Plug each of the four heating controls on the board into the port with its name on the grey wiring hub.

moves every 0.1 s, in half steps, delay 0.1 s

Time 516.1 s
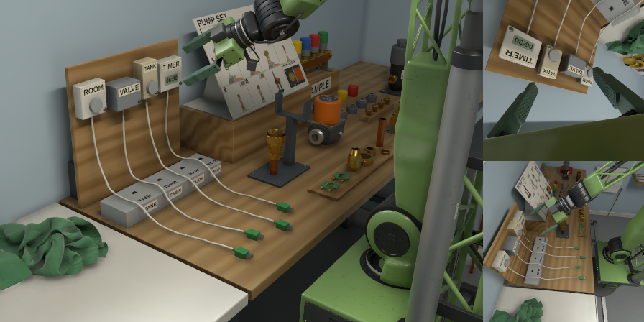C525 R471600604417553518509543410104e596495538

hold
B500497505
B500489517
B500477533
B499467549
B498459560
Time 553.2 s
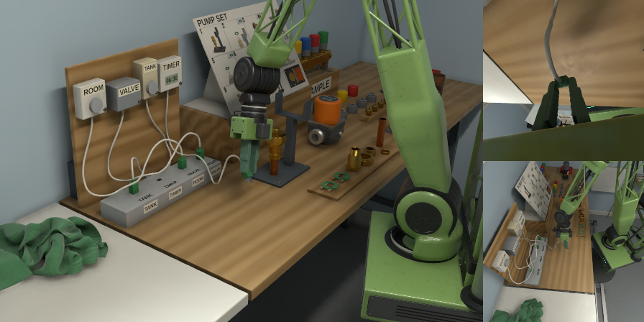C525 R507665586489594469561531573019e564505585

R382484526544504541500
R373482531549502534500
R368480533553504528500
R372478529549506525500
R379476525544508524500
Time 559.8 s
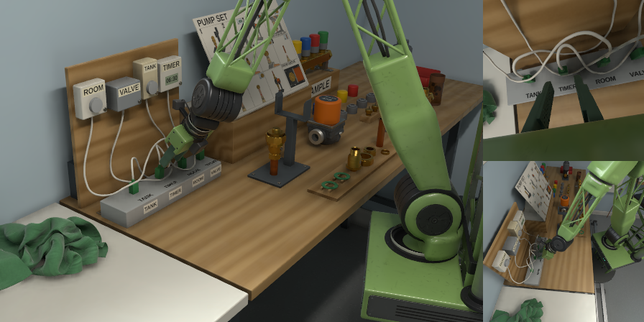C525 R461659593451580535558500582040e547509568

R530448479
R518464487497500499506
R508484494
hold
hold
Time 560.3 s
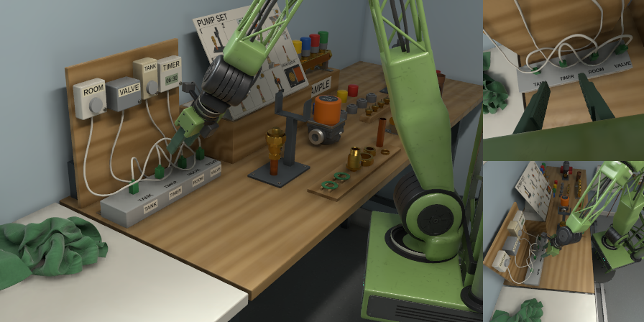C525 R467648589452581534558500581052e564503565

hold
R500500500
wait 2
R494510505
R486524509501500502494
R476540515502498504500
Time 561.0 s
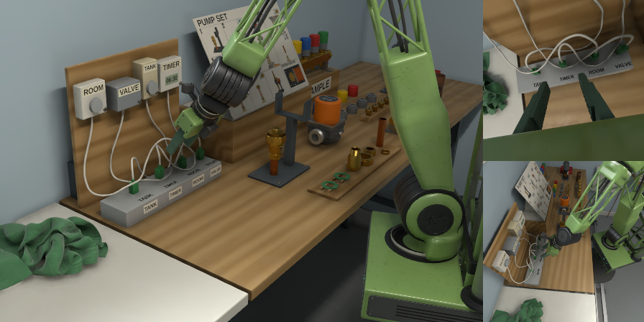C525 R466650590452581534558500581052e563503565

R471550518503496505489
R466560522
R464564523498500501494
R469554523
R477544517499502498500
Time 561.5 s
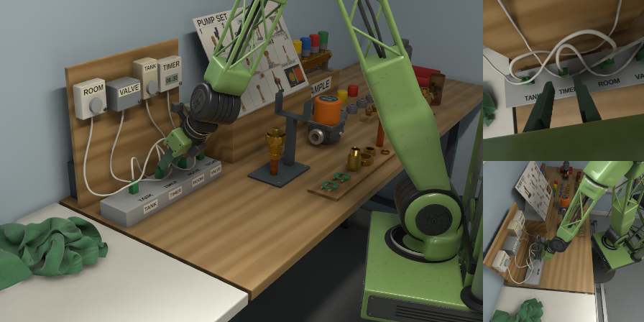C525 R457665595449579534557501582034e544511569

R484530514501502497500
R485526511500502496500
R489520510
R490516507499500498466
R495510504
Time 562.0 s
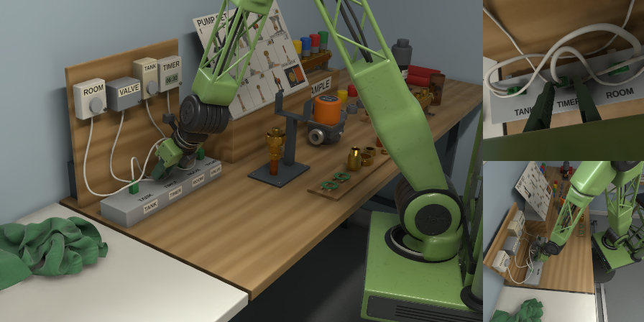C525 R453673599452581534558500581034e533516572

hold
hold
hold
hold
hold
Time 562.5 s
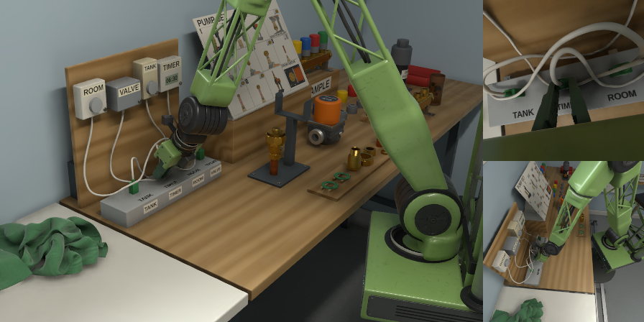C525 R453673599452581534558500581019e532517572

hold
R500496500
R500492500
R500486500
R500482500
R500484500
R498486501
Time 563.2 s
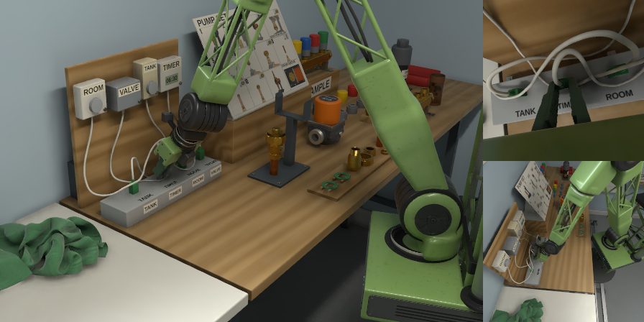C525 R453671599452581534558500581019e534516572

R498490501
R500494500
R500496500
hold
hold
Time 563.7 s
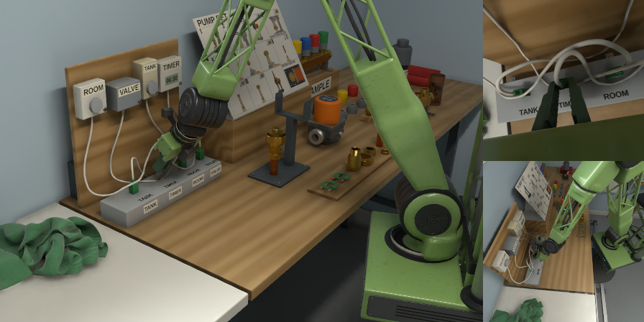C525 R453669599452581534558500581019e536515572

hold
hold
R500504500498500496500
R498510501497500493500
R496514502496500491500
R496516502497500493500
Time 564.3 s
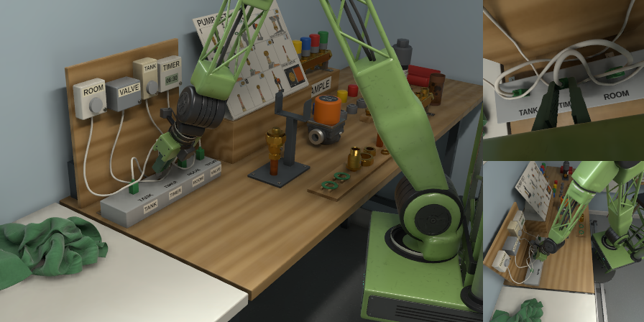C525 R452669599454582533558500581019e535515572

R498510501498500496500
R502506499
R507502497
R512500492
R518500487
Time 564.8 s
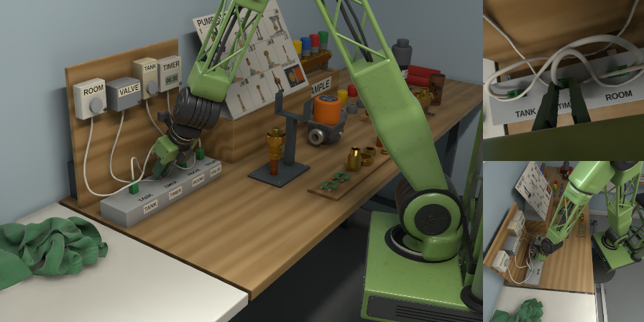C525 R453672599457585532558499581019e534516573

R523500483
R521500484
R520500486
R514500491
R505498497
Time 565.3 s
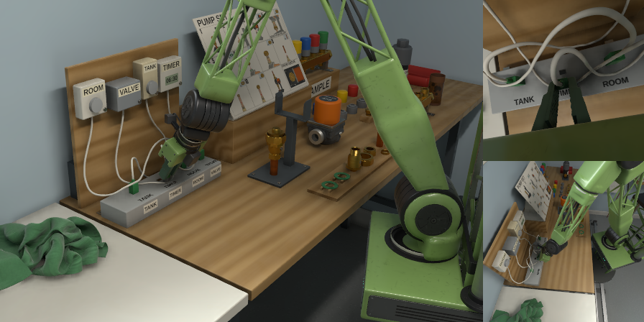C525 R458672595457584532558499581019e536515570

R492494506
R484490512
R479490516
R477492517
R480496514
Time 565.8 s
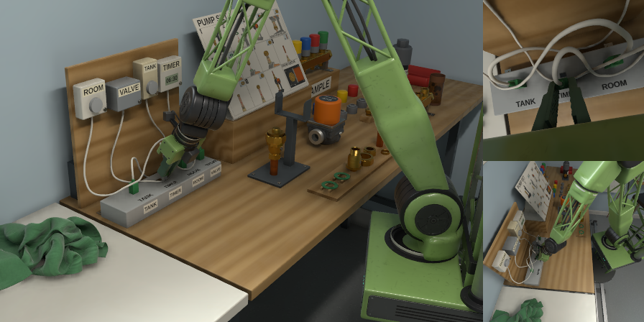C525 R456670597457585532558499582019e537514571

R486498509
hold
hold
hold
hold
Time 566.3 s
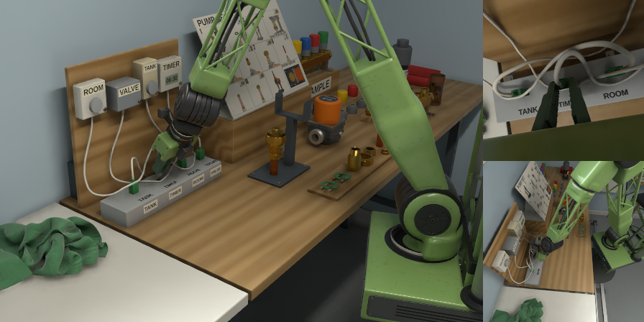C525 R453670599457585532558499581019e536515572

hold
R498506501
R498512501499500498500
R498514501
R500512500
R500512500
R500512500
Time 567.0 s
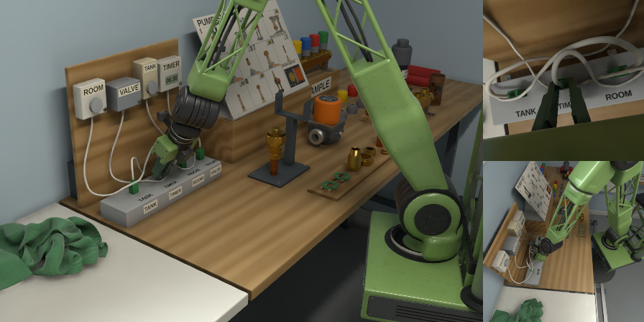C525 R452672599458585531558499581019e533516573

R498514501
R498518501
R498520501
R498526501
hold
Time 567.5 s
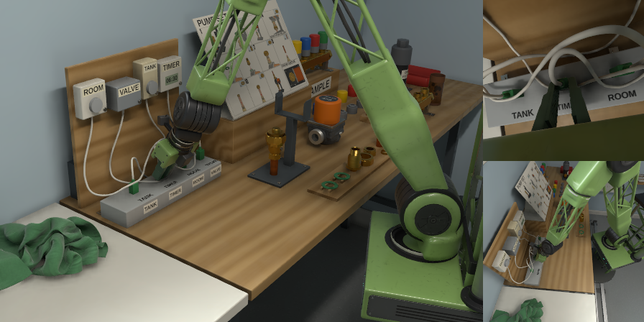C525 R453675599457585532558499581019e531518573

hold
hold
R498510501
R498504501
R498500501
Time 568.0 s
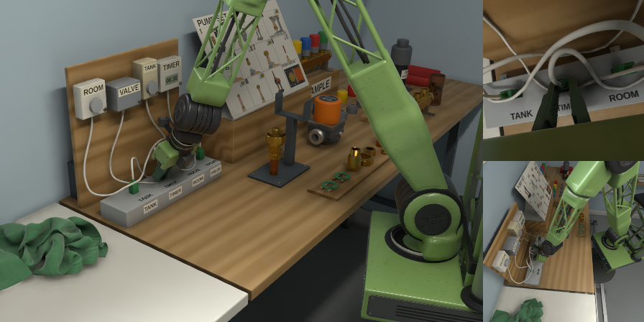C525 R452675599457585531558499581019e530518573

R498498501
hold
hold
hold
R498498501501500502515
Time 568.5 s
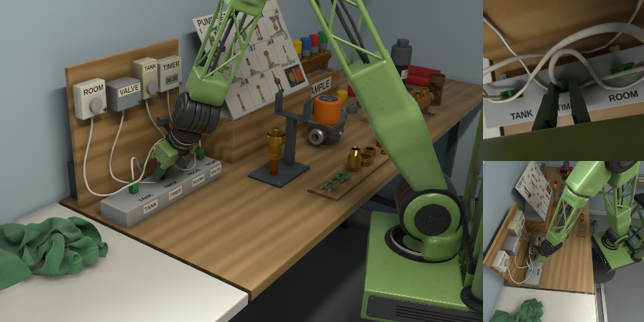C525 R452675599458585531558499581019e531518573

hold
hold
R500502500
R503494496
R509478491501498502500
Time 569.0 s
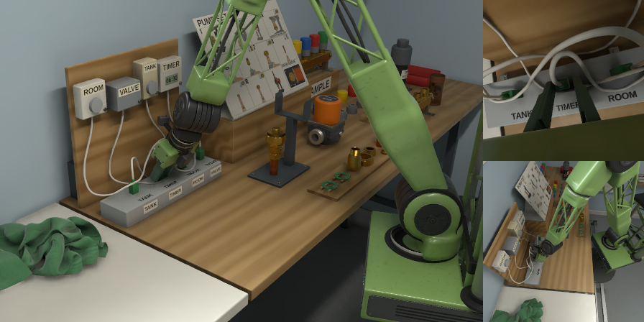C525 R452675599457585531558499581033e531518573

R520454482498498505500
R530428475495496509500
R536414468493494512506
R536410468490494511500
R531424472491496509511
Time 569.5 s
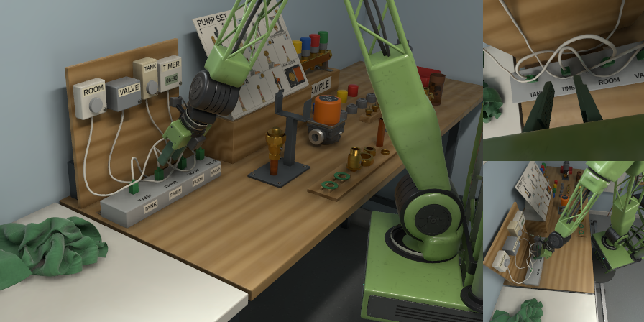C525 R459658593450583526555507583039e548509570

R521444479493496508500
R510468489495496504506
R505486496
R502498499500500500500
hold
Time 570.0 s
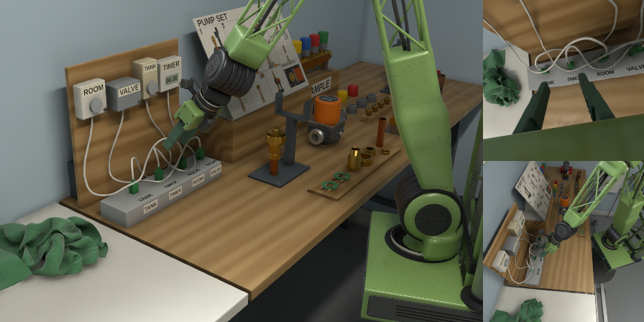C525 R464647589446581521552513584052e566503568

R500500500
hold
hold
hold
hold
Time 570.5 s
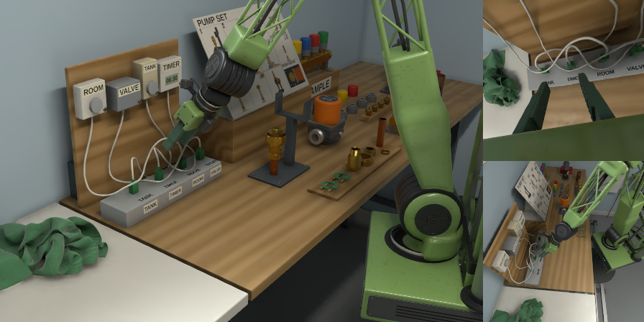C525 R464647589446581521552513584052e566503568

hold
hold
hold
hold
hold
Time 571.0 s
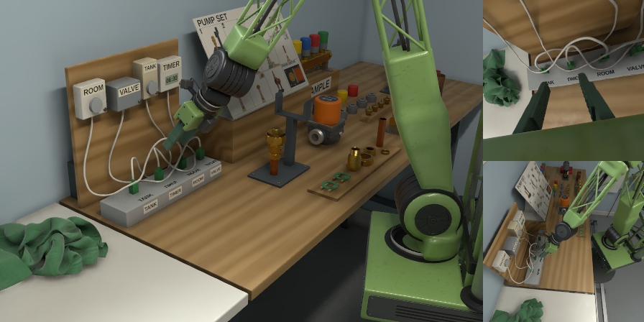C525 R463647589446581521552513584052e566503568

done
